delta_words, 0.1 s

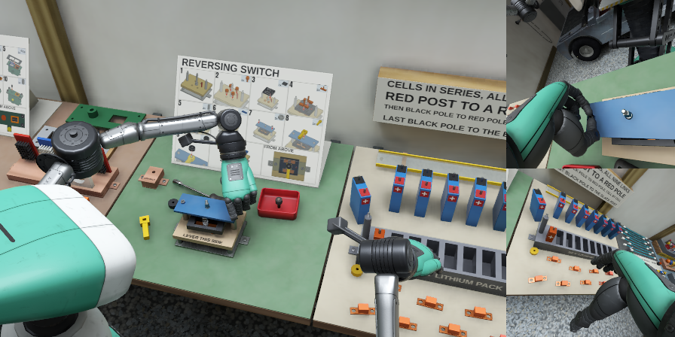R 219 859 586, 0 100 0, 69 0 73, 96, tips 15 -12 123, 21 106 124, 4 106 125, -13 107 122, -28 104 102. L -95 980 875, 0 100 -1, -14 1 99, 0, tips 18 -35 107, 19 -55 108, 6 -45 62, -10 -42 56, -22 -42 51. Base. Camera 1926, -4 69 72, 100 5 0

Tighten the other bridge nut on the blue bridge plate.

R left 1 up 1 near 1 L left 2 up 2 near 1 tipaway 1 cw 13t502484490i503514490m500501501r500501501l501500500 B500500500
